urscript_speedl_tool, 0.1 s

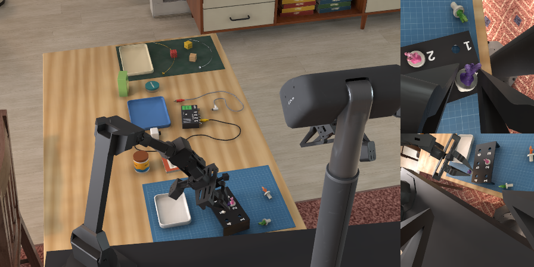R 268 978 1166, -69 72 12, 60 47 65, 66. L 55 1223 1187, 54 84 -6, -12 1 -99, 18. Camera 2050, -1 63 78, 100 1 0

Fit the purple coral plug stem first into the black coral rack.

speedl(in_tool([0.000, 0.000, 0.000, 0.00, 0.00, 0.00]), a=5) # right
rq_move(0) # right
speedl(in_tool([0.000, 0.009, 0.010, 0.00, 0.06, -0.01]), a=5) # left
rq_move(222) # left
